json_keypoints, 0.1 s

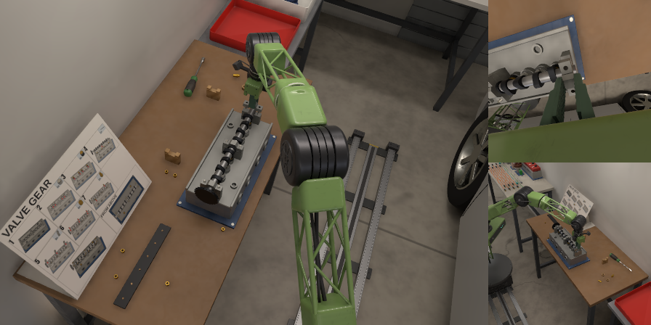R 1044 -231 160, 0 0 -100, 70 -71 0, 17. Base. Camera 194 300 1205, 50 -31 -81, -40 -91 11
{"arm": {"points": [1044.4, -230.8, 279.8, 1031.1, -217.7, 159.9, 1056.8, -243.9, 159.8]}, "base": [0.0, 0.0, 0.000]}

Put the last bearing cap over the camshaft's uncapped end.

{"arm": {"points": [1043.3, -231.0, 270.8, 1033.2, -221.1, 150.8, 1052.8, -241.0, 150.8]}, "base": [-0.1, 0.0, 0.000]}
